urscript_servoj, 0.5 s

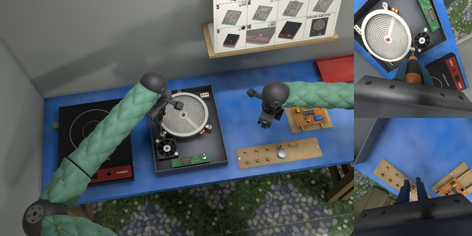R joints 65 43 -81 116 -111 90 23, 656 -120 117, 0 0 -100, 75 -66 0, 17. L joints 71 51 -76 107 78 -92 -89, 753 264 201, 0 0 -100, -61 79 0, 29. Torso joints 767. Base. Camera 105 317 1415, 46 -8 -89, -26 -96 -5
servoj([1.1299, 0.7438, -1.4151, 2.0177, -1.9311, 1.5766, 0.4033]) # right
rq_move(215) # right
servoj([1.2322, 0.8979, -1.3230, 1.8615, 1.3606, -1.6095, -1.5475]) # left
rq_move(188) # left
set_torso([0.767])
set_base([0.000, 0.000, 0.0000])

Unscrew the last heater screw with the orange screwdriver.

servoj([1.1761, 0.8886, -1.2552, 1.8584, 1.3335, -1.6364, -0.4258]) # left
rq_move(255) # left
set_base([0.000, 0.000, 0.0001])
